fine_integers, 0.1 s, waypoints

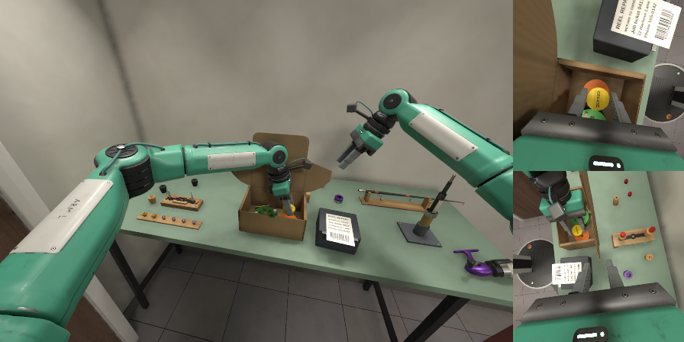R 735 -143 236, 1 48 -88, 100 -1 1, 30. L 664 6 81, 0 -34 -94, -100 1 -1, 42. Base. Camera 135 28 532, 84 16 -51, 19 -98 1
73506,-14334,23575,-19499,-19357,-5094,3010,66415,624,8066,20270,-20453,3588,4249,0,0,0

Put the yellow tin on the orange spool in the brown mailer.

73453,-14364,23608,-19495,-19354,-5111,3010,66419,741,5406,20279,-20473,3607,3762,59,-52,8
